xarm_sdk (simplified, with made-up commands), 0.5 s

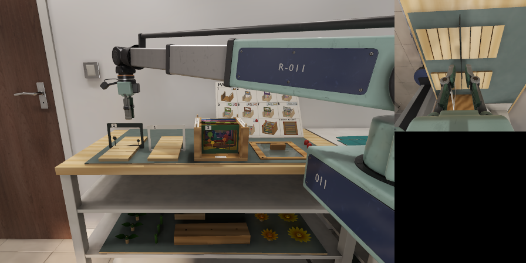R 640 -599 954, 0 0 -100, -3 -100 0, 21. Base. Camera 371 268 1108, -1 -97 -25, -100 1 -1
arm.set_servo_cartesian([639.6, -598.8, 954.3, -179.8, 0.1, -1.8])
arm.set_gripper_position(186)
base.move(0.0, 0.0, 0.0)

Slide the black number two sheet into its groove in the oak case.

arm.set_servo_cartesian([641.7, -599.3, 928.7, -179.8, 0.1, -1.8])
base.move(-0.2, 0.0, 0.0)
